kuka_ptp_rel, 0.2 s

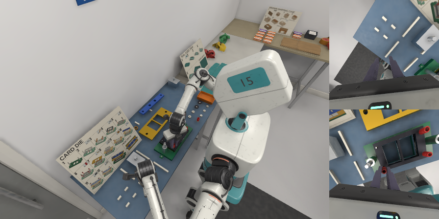R joints 111 -3 -102 97 -70 75 -55, 333 87 973, 0 0 -100, -50 -87 0, 18. L joints 132 90 -118 128 98 -101 83, 311 385 1001, 0 0 -100, 70 -71 0, 38. Torso joints 372. Base. Camera 126 569 1896, 33 -57 -75, -86 -51 2

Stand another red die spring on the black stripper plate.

R: PTP_REL {A1 -0.87, A2 -0.40, A3 -0.83, A4 -0.10, A5 -0.78, A6 -0.69, A7 0.04}
R: GRIP(0.0)
L: PTP_REL {A1 0.02, A2 0.03, A3 0.02, A4 0.05, A5 0.01, A6 -0.03, A7 0.03}
